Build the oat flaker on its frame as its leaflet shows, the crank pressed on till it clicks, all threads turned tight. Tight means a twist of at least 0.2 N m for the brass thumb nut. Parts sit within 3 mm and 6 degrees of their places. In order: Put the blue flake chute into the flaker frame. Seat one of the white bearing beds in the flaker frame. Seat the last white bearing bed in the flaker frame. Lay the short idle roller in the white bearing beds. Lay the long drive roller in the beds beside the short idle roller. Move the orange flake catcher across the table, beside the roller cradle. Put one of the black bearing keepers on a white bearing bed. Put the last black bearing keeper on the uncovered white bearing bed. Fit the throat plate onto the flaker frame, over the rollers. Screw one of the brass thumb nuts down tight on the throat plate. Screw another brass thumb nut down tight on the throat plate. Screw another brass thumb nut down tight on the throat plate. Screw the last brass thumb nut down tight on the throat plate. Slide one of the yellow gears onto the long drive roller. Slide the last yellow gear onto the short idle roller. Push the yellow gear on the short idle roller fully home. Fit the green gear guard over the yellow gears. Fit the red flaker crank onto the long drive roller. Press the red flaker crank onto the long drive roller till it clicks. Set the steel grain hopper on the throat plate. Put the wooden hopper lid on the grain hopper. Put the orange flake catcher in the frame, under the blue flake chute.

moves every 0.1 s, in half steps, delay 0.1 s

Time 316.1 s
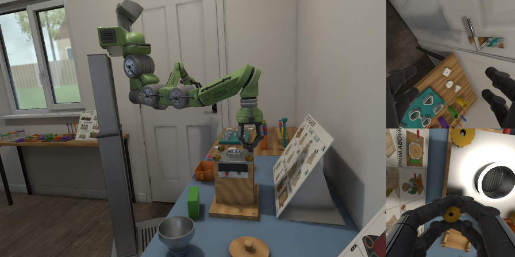C512 R548568462501600500403501523000t519500644i518505647m482503644r482498644e488521509 L502534728544581539560441554098t519557647i518443647m482443647r482557647e437542670

R498498499500624500500t499530476
R496496501500624500500t499530477i500451454
R496496501502624499500
R498498501502624499500
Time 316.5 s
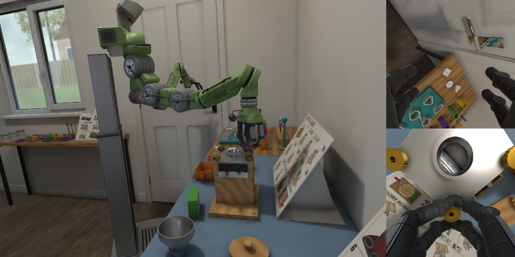C512 R548568462501600499456501590000t519501643i518506648m482503644r482497644e488524508 L502534728544581539560441554098t519557647i518443647m482443647r482557647e437542670

R498496501502624499500
R499496502500624500500i500450453
R499498502500624500500
R499496502500624500500i500450452
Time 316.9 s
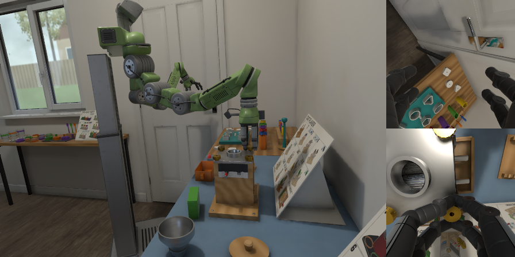C512 R547568462501600500542500591000t519501643i518507648m482503644r482497644e489527507 L502534728544581539560441554098t519557647i518443647m482443647r482557647e437542670

R499496502502624499500m500457462r500542462
R501496502502624499500
R500496500502624499500
R500496500500624500500m500457461
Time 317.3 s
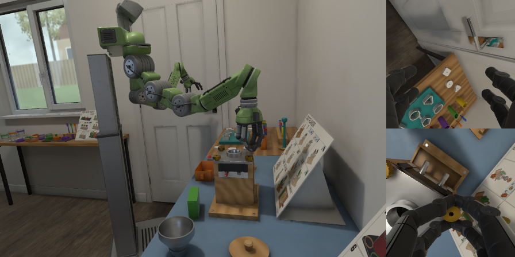C512 R547568462500600500597500524000t519501643i518507648m482504645r482497644e489529507 L502534728544581539560441554098t519557647i518443647m482443647r482557647e437542670

R500498500500624500500
R500496500499624498500
R498498501499624498500
R498498501502600499500t499526481i500452458m500461467r500539467
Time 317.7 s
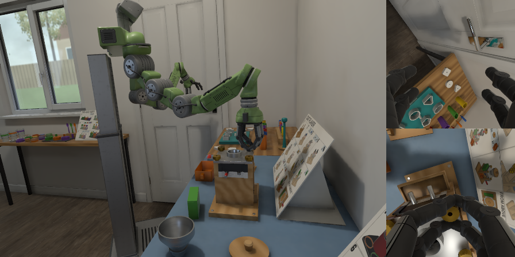C512 R548568462501600499580499440000t519501643i518507648m482503644r482497644e490530507 L502534728544581539560441554098t519557647i518443647m482443647r482557647e437541670

R498496501502554499500t499511492i500470479m500478485r500522485
R498498501500492500500t499491501i500497494m500503499r500497499
R498498501498430501500t499484503i500508498m500512502r500487502
R497498503498390501500
